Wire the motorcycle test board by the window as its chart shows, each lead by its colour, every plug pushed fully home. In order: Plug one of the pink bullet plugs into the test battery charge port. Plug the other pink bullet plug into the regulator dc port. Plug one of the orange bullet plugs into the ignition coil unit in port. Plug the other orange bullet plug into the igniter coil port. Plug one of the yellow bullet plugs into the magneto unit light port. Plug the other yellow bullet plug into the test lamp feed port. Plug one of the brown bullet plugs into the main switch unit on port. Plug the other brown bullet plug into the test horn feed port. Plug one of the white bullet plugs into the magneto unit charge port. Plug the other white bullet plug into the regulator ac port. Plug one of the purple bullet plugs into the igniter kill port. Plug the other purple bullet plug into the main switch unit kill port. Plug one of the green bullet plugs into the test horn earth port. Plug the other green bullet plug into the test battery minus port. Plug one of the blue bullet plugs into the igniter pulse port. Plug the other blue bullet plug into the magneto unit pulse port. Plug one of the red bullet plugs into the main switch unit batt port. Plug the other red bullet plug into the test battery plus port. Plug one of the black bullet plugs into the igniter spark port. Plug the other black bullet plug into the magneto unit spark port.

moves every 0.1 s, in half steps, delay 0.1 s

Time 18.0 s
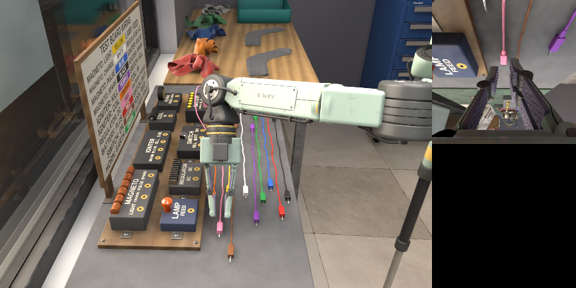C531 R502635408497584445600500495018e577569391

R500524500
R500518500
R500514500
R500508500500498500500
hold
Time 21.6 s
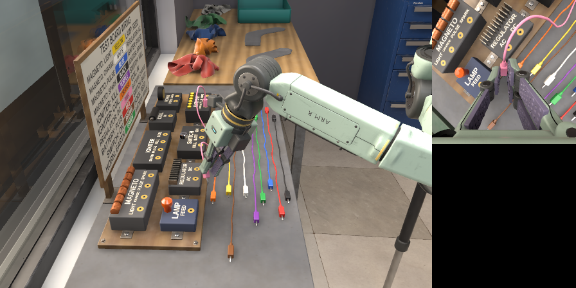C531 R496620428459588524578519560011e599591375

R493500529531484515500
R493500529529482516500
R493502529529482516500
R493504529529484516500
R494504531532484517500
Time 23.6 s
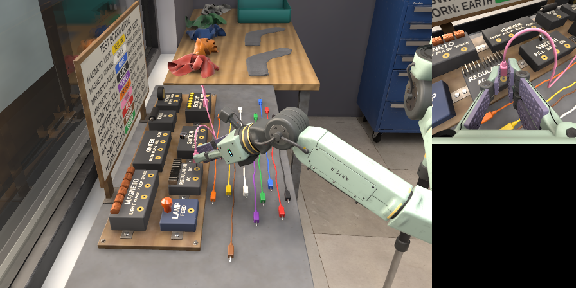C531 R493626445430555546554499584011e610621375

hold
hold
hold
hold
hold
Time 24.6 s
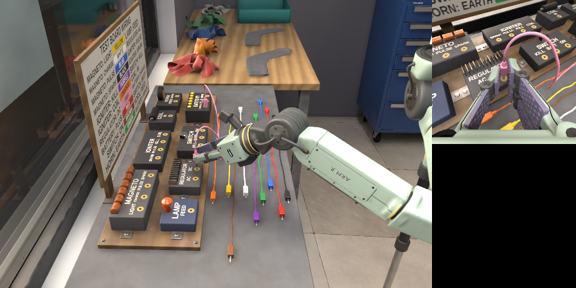C531 R492626445430555545554499584011e610622375

R500514500
R498518501499500498500
R498524501498498496500
R497530499498498495500
R498532501
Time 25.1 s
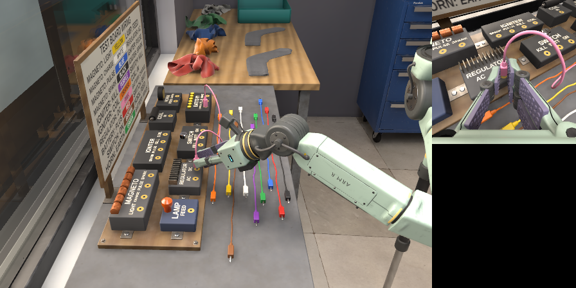C531 R493630445429554545554500584011e611624376

R498530501
hold
hold
hold
hold
R497514499498500496500
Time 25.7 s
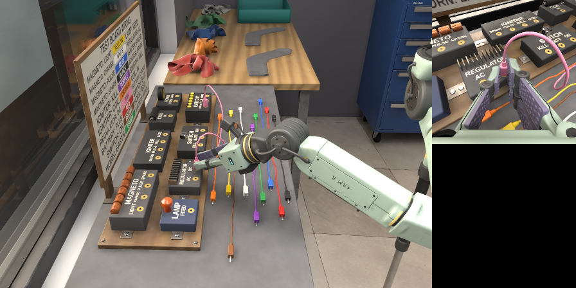C531 R493631445429553545554500584011e612625376

R499508498499500498510
R499504498499500498507
hold
hold
R500498500
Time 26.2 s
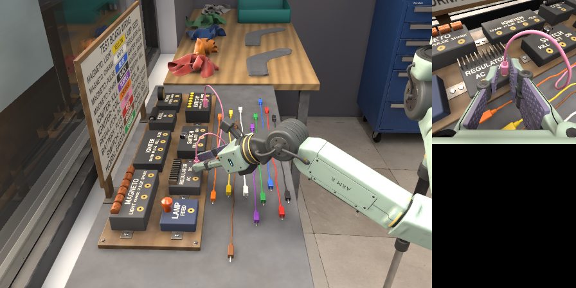C531 R493631445429554545554500584018e612626376

hold
hold
hold
hold
R514486492
R530470489498502501500
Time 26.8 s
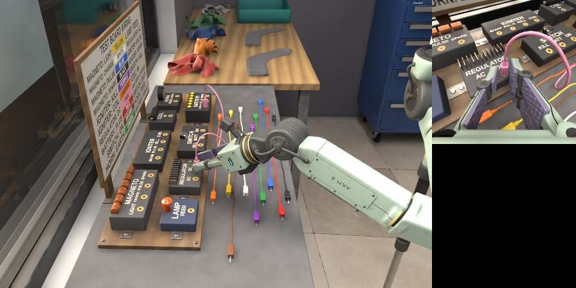C531 R493631445429554545554500584018e612625376

R547464516490508498500
R553470551482514495500
R546482574476520491500
R533490577472524491500
R524496583472526491500
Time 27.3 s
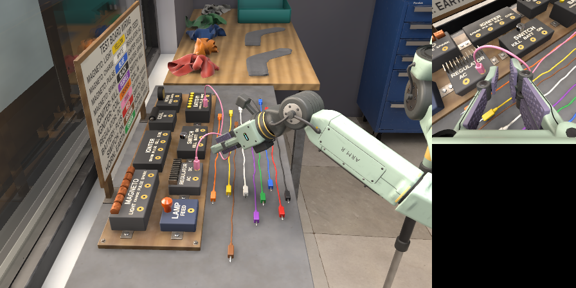C531 R504624455437563545563509577018e611615373

R520498583472526491500
R517498587472526491500
R514500586473524493500
R511502587473524493500
R507504584472524491500
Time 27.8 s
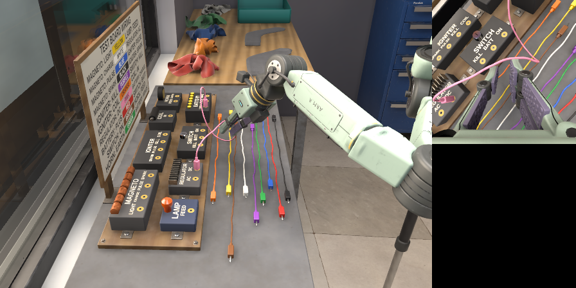C531 R509623480454580537581522554018e584593382

R504504588470526492500
R502504589470526492500
R500506588473524493500e413458594
R499508586473524493500
R496510589472524491500
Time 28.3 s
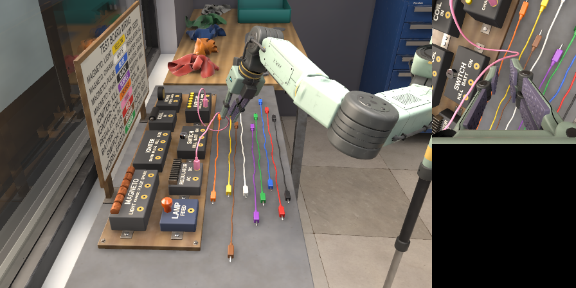C531 R509625501467591525592526530018e564581399

R493512587473524493500
R490514586473524493500
R488518586473524493500
R486526581476520495500
R485534570483516497500
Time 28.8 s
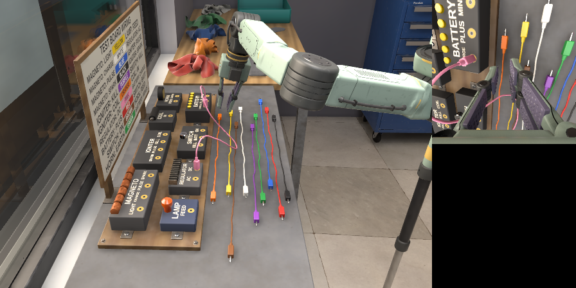C531 R507629525478597506598522502018e547573431

R489534544490508498500
R496530520
R497518503
R500506500
hold
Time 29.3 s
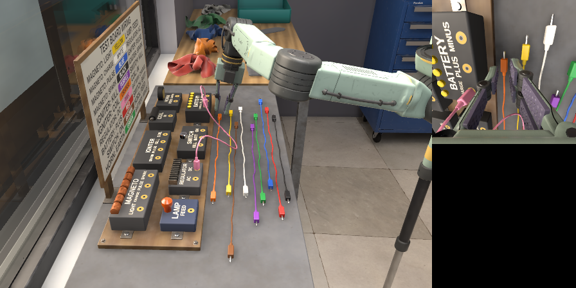C531 R505636533480598501598520495018e543576446

hold
R497510499
R496520500
R496524500
R498520501
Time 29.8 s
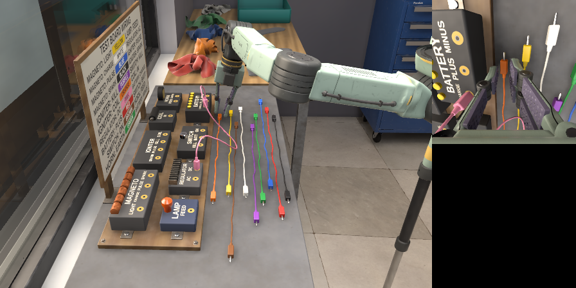C531 R504638533479598501598521496018e542577446

R500514500
R500508500
R504504500
R511502500
R514500498
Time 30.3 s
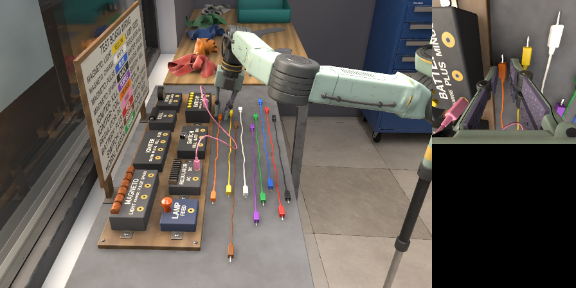C531 R505641533479598501598521496018e542578445

R513498499
R506492499
R500486500
R498482501505500498500
R499482498513502494500
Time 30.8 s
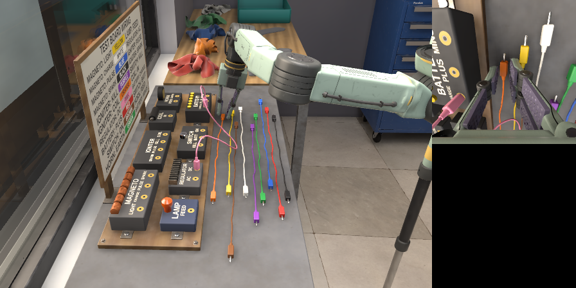C531 R507639533479598501598521496018e542577445

R498484496523502492500
R498488495530504489500
R498490495535504486500
R498492495537504485500
R498492495535504486500
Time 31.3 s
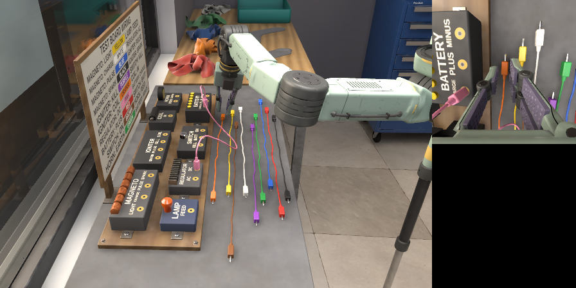C531 R506635532489596526599512497018e544583433

R498492495535504486500
R498492495535504486500
R497494493534504487500
R499496492524502489500
R499500494511500495500
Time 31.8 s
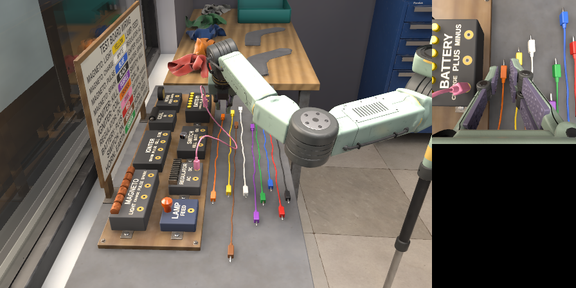C531 R506633530501584555600501496018e548599420

R501500497504500498500
hold
hold
R497514499500504500500
R497526497500506500500
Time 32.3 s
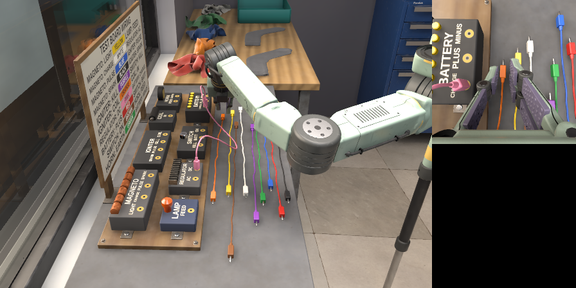C531 R506634529503582557600500495018e549602418

R497528499500504500500
R500524500500502500500
R500518500
R500516500
hold
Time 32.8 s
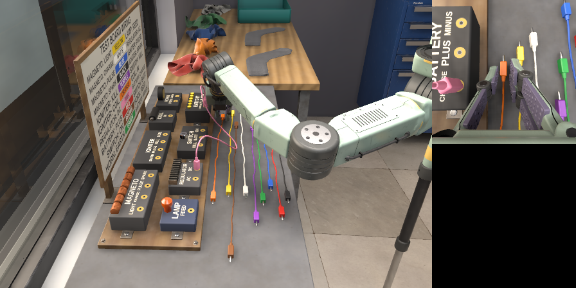C531 R505640529505582557600500492018e550606418

hold
R500502500500500500482
hold
hold
hold
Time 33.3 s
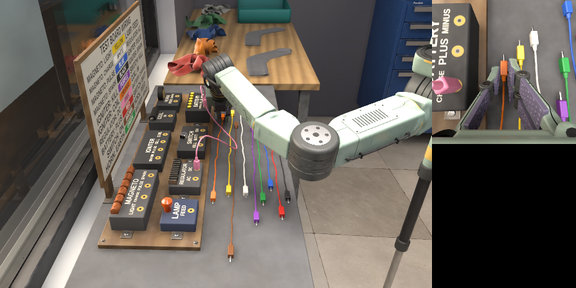C531 R506641529505582557600500492012e550606418

hold
hold
hold
hold
R500480500498500501500
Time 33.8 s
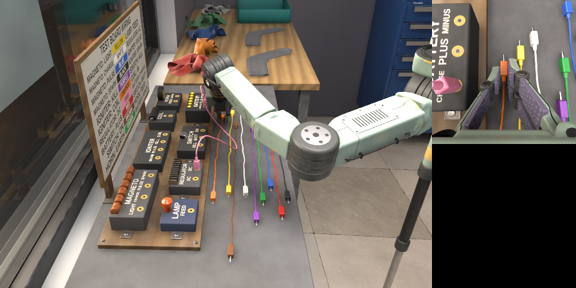C531 R506641529505582557600500492011e550606418

R502458499495502502500
R509438500483504506500
R515430500471506509500
R519428498466508511500
R523430496466510511500
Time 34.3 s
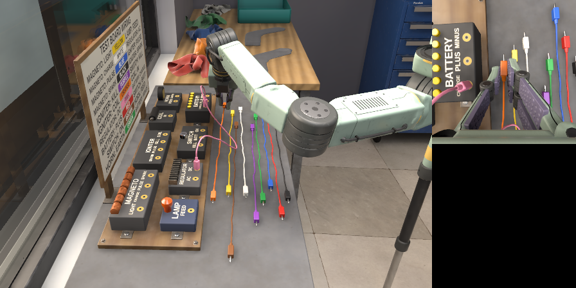C531 R508627529502590545599503489011e547594422

R524436494466510511500
R520438491466508511500
R517436488466508511500
R509440485466510511500
R490450483466510511500
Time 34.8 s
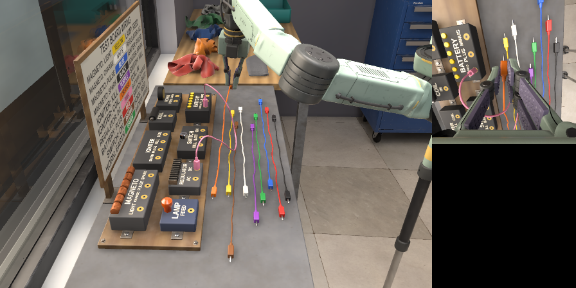C531 R513610526494599515597509479011e547571434

R472456482464508512500
R458472484466508513500
R447484489466508513500
R440496494465508514500
R437504497465510514500
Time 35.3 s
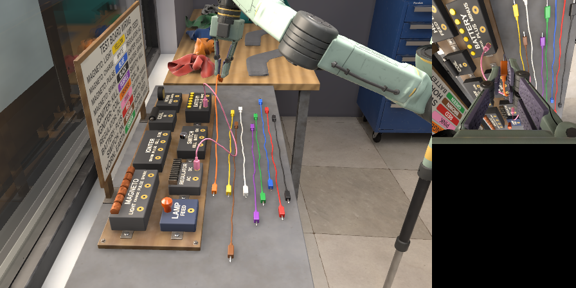C531 R503601522484597484594510468011e548558449

R438512499466510513500
R438516499465510514500
R439520501465510514500
R440522503466510513500
R440528503466510513500
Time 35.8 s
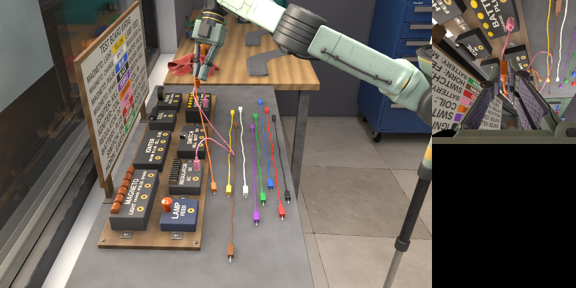C531 R487604522472585456590507457011e548559468

R442532502465510516500
R444538501465510516500
R445544500466510513500
R450554496470510511500
R460558494478508510500
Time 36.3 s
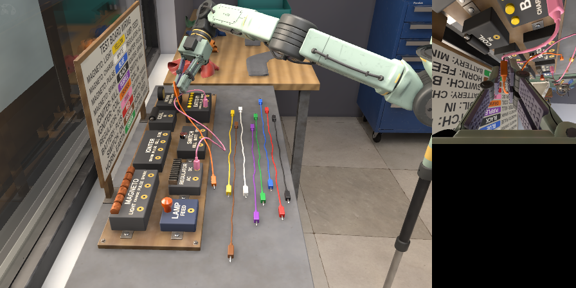C531 R472613522460564435586502449011e548568486

R476552495487506506500
R490538498
R497522499
hold
hold
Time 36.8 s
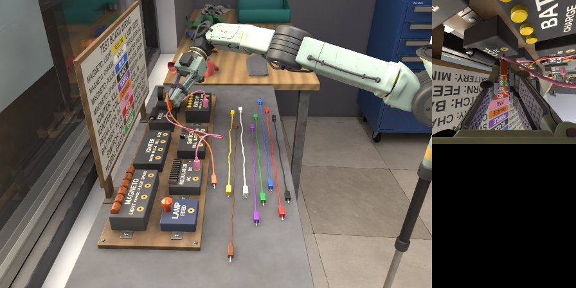C531 R468623521456557431584501446011e547576490

hold
hold
hold
hold
hold
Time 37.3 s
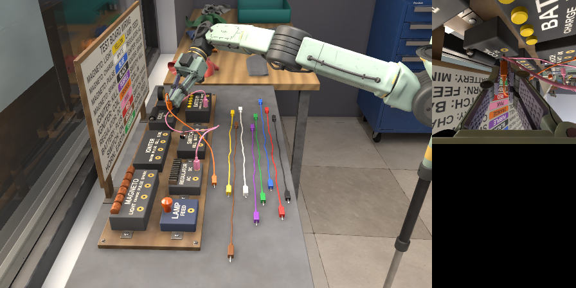C531 R468623521456558431584501446011e547576490

hold
hold
hold
hold
hold
R501484497
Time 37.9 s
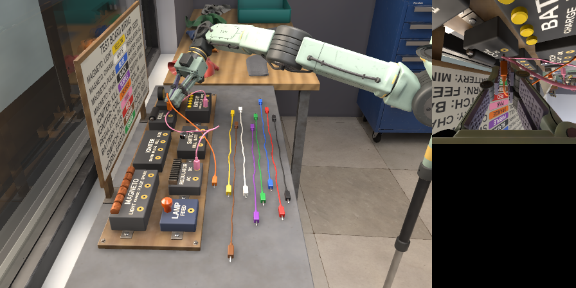C531 R468623521456558431584501446011e547576490

R498472495
R491476491
R483490486
R477506482
R475520483
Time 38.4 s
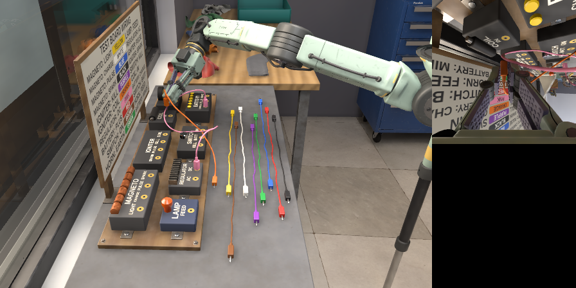C531 R465619519456558431584501446011e547574489

R484526488
R498526495
R513516494
R525504491
R534498489
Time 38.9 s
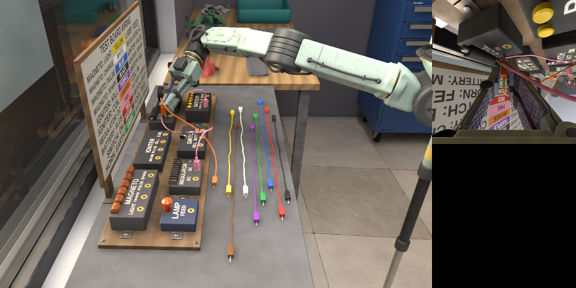C531 R464624516455557431584501446011e546576487

R537500490
R537502490
R533502490
R522504495
R510504498
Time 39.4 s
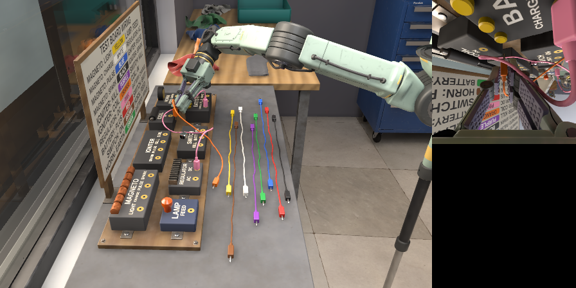C531 R474624513455557432584501446011e545570478

R498496505
R487484515
R478484525
R473494532
R476502530
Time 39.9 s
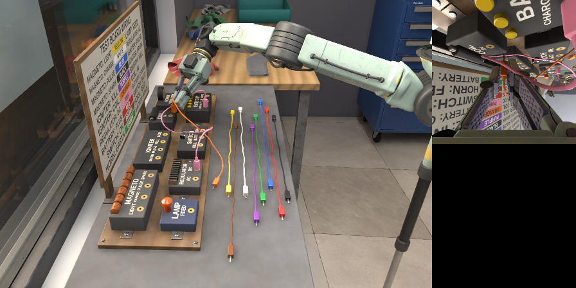C531 R471622517456558431585500447011e546572483

R485504524
hold
R498500505
hold
hold
R498506501496500502500
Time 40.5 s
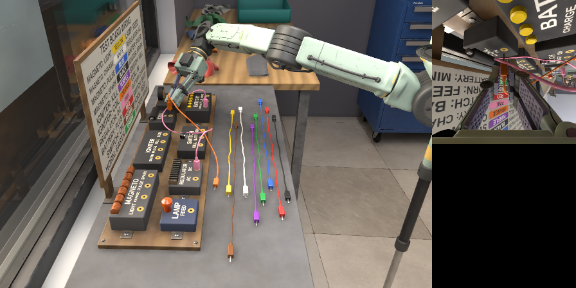C531 R468623521456558431584501446011e547575490

R498510501495500502500
R501514502495500502500
R500514500
R500518500502500499500
R499524498
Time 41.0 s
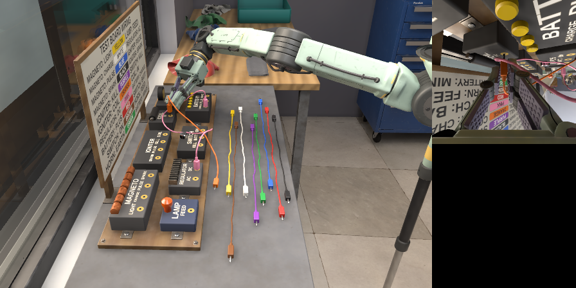C531 R468625521455554429584500446011e547578492

R497530499504500498500
R497532499504500498500
R497530499
R497522499503500497500
hold
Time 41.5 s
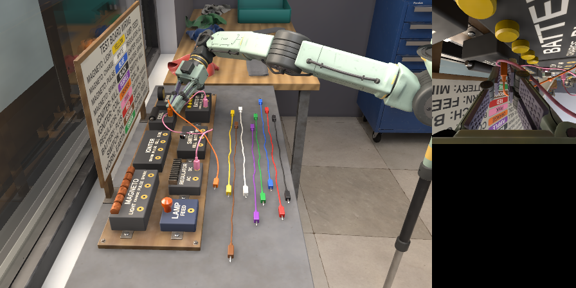C531 R468628521455555430585502447011e547579491

hold
R498512501501500497500
R498506501499500498510
R500504500499502498507
R500502500
hold
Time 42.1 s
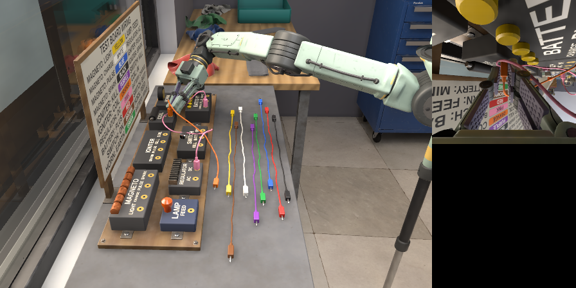C531 R468629521455555429584500446015e547579492

hold
hold
hold
hold
R508484512
R518464520
